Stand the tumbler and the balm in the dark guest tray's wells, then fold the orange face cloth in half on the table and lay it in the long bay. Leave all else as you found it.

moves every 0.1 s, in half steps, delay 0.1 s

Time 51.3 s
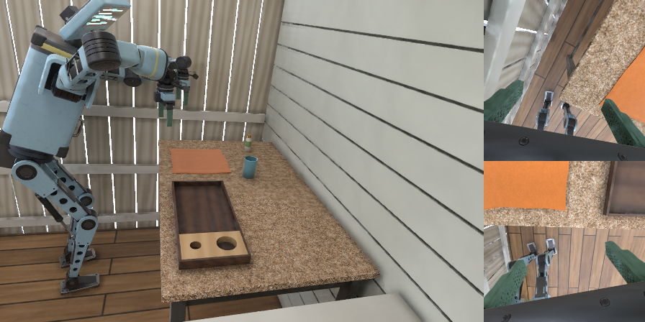C525 R431611563501600501549500413110e397538495 L429622679500600499548500412110e358595688

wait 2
R501500496500502500500
R503500487
R504498480498504499500
R504498474500508497500
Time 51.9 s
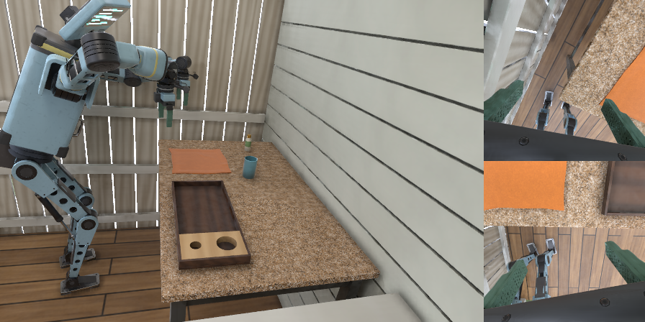C525 R432611561501600501548500412110e397539494 L429622679500600499548499412110e358595688

R502500467501510498500e483510474
R503502460500510500500e480512472
R503504457498510499500e479518469
R501508456500512500500e478524465
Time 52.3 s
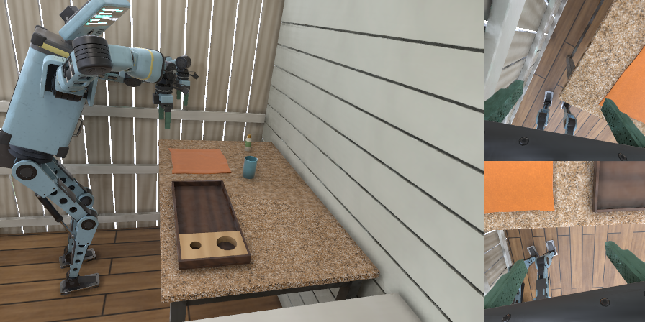C525 R432611553502600501541500409110e393541489 L429622679500600499548499412110e358595688

R498508456500512500500
R496512456500512500500
R493518459502510501500
R491522465503508503500
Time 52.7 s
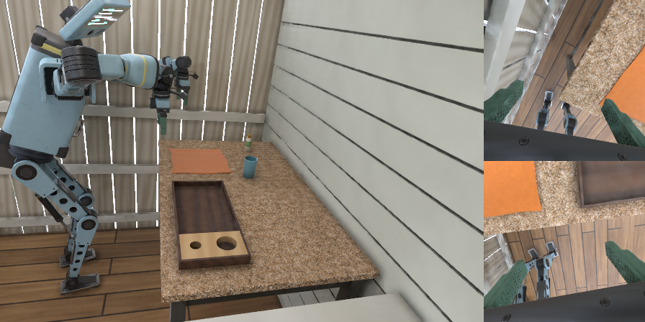C525 R432614544502600501533501405110e388548481 L429622679500600499548499412110e358595688

R490526472502508504500e488552468
R489528479502506504500e494558473
R488530487502504504500e496558478
R486532495503502505500e500560484
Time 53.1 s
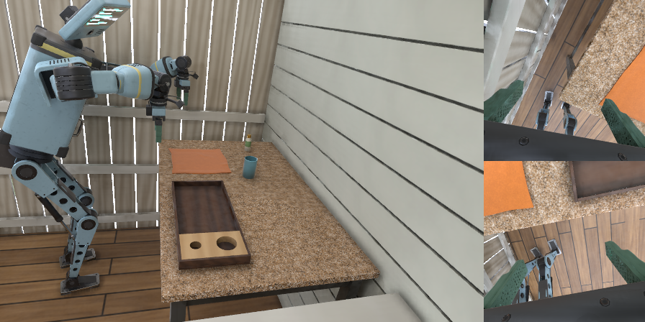C525 R430619538499600504528504404110e385559474 L429622679500600499548499412110e358595688

R486532504e507556492
R488530514502496504500e514556499
R489528519502494504500e517558502
R490524523502492501500e522552506
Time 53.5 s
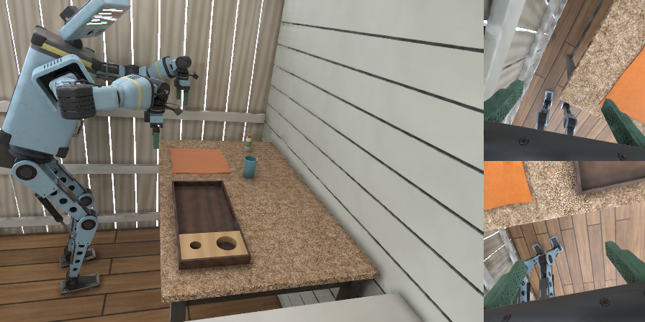C525 R427626539496600506529507404110e387572471 L429622679500600499548499412110e358595688

R492520527500490500500
R494518532498490499500
R495516533498490499500e530538521
R494512532498488499500e528528522
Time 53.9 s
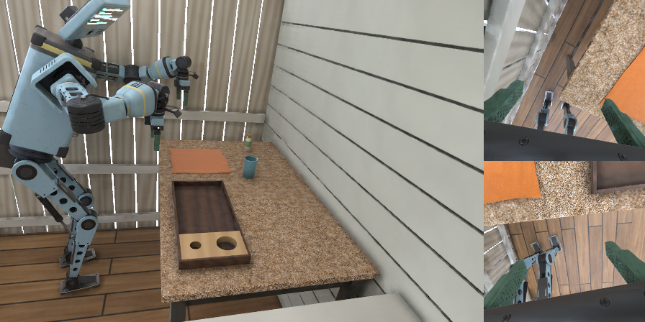C525 R425631546496600505535507407110e392582474 L429622679500600499548500412110e358595688

R495506530497488497500e527518521
R498504527495490496500e527518524
R499504526495490496500e524514521
R498504520497492497500e520510520
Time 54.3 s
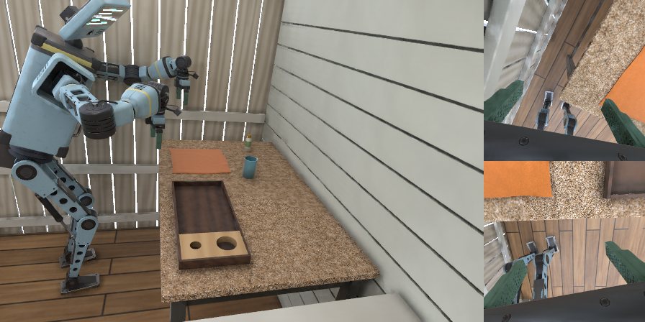C525 R424632552497600502543503410110e398588479 L429622679500600499548499412110e358595688

R500500518497494497500e517506514
R498500514497494497500
R499498510
R500500506498498499500
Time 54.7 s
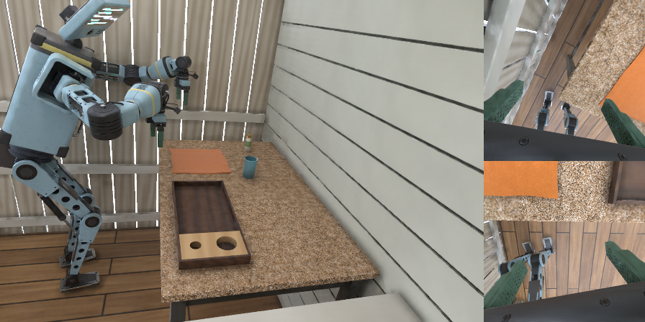C525 R424632556499600500548500412110e402589483 L429622679500600499548500412110e358595688

hold
hold
hold
B503498498
B509493495
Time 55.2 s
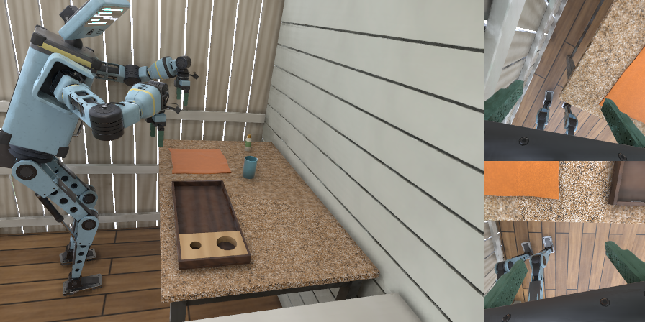C525 R424632556500600500548500412110e403590484 L429622679500600499548499412110e358595688

B517487491
B524482487
B531477483
B536473480
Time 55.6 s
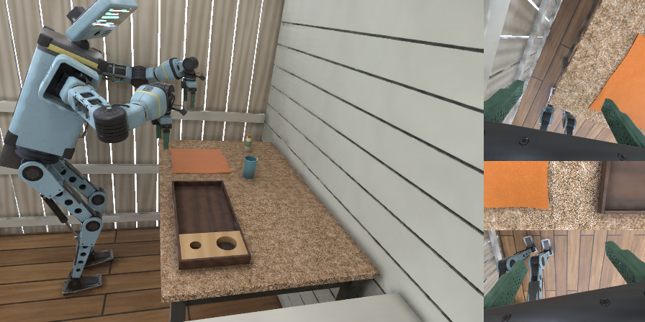C525 R433632551500600500545500411110e408590480 L442622673500600499545499411110e368595685

B541469477
B544466475
B546464474
B547464473
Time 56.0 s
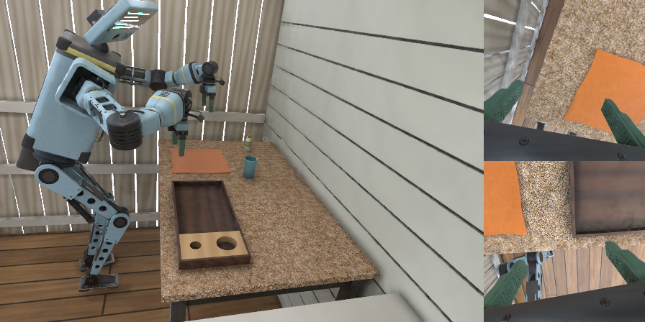C525 R453632538500600500539500408110e422590469 L471622659500600499539499408110e396595677

B547464473
B546465474
B543467476
B540470478
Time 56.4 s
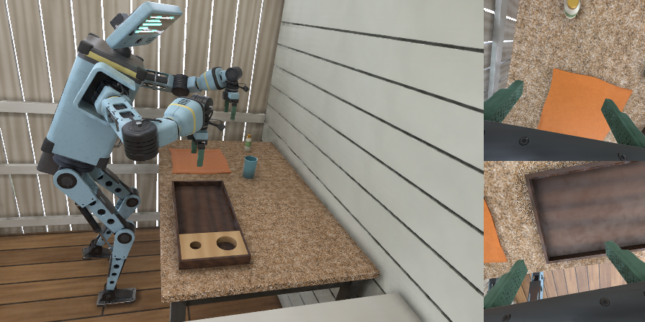C525 R474632521500600500531500405110e437590455 L502622641500600499531500405110e429595665

B536473480
B530477483
B523482487
B516488491
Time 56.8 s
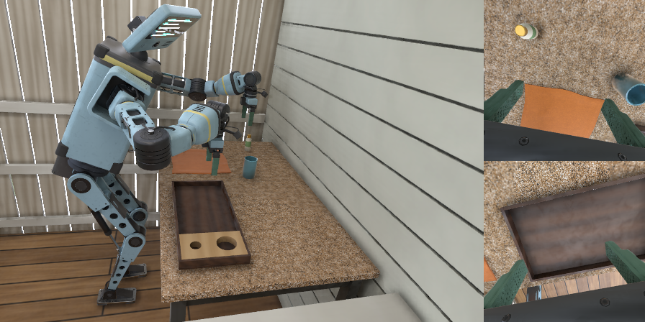C525 R489633508500600500525500403110e449590444 L523623626499600500525500403110e453595653

B509494495
hold
hold
hold
